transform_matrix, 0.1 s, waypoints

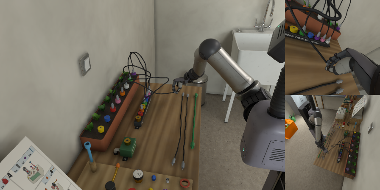R 424 -491 85, 20 13 -97, 78 -62 8, 6, tips 12 30 105, 20 47 106, 5 49 106, -8 36 47. Base. Camera 327 625 808, 22 -80 -56, -97 -23 -5
matrix: 0.591 0.781 0.202 0.424 0.775 -0.619 0.126 -0.491 0.223 0.082 -0.971 0.085; gripper: 0.006; thumb: 0.012 0.030 0.105; index: 0.020 0.047 0.106; middle: 0.005 0.049 0.106; ring: -0.008 0.036 0.047
base: 0.000 0.000 0.000

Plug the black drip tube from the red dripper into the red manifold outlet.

matrix: 0.587 0.698 0.411 0.429 0.650 -0.709 0.275 -0.456 0.484 0.106 -0.869 0.117; gripper: 0.000; thumb: 0.015 0.054 0.095; index: 0.018 0.035 0.101; middle: 0.004 0.037 0.101
base: 0.000 0.000 -0.001
